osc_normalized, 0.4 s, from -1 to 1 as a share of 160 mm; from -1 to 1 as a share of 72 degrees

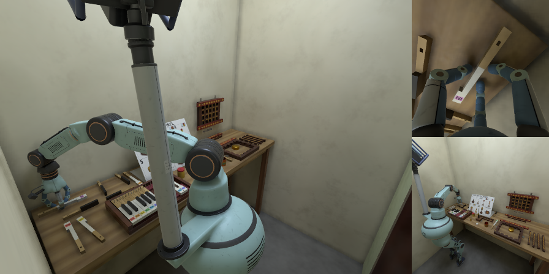R 562 347 16, 0 -2 -100, 100 -1 0, 34, tips 0 -25 146, 21 13 146, -21 12 146. Base. Camera -422 453 649, 61 -70 -37, -75 -66 1

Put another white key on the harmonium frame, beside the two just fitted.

[0.000, 0.000, 0.000, 0.000, 0.000, 0.000, 0.71, 0.000, 0.031, 0.000, -0.028, -0.021, 0.000, 0.028, -0.018, 0.000, 0.000, 0.000, 0.000]
